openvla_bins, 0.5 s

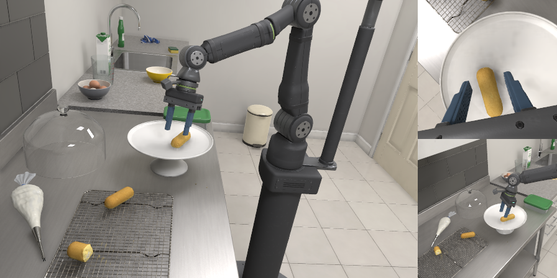R -100 -32 1057, -23 96 16, -91 -27 32, 53. Camera 613, 11 -89 -44

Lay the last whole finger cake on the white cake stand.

79 162 65 107 138 143 123
